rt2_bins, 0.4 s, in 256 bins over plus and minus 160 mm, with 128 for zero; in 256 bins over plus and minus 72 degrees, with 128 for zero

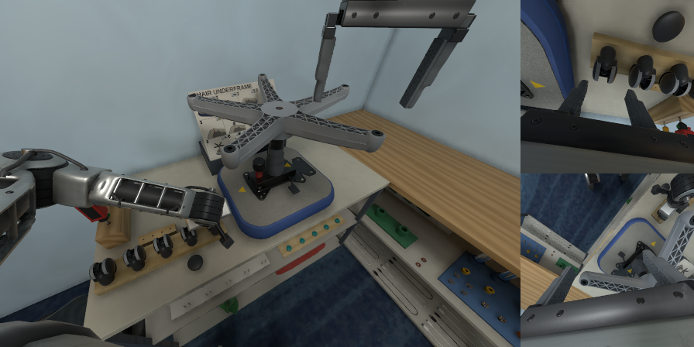R 395 -84 525, 0 0 -100, 0 100 0, 110. L 388 227 130, 38 33 -87, -62 79 3, 61. Base. Head 10 44. Camera 121 14 613, 71 13 -69, 17 -98 0

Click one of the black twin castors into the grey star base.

0 128 128 128 128 128 128 0 130 128 121 127 126 127 114 128 128 128 128 128
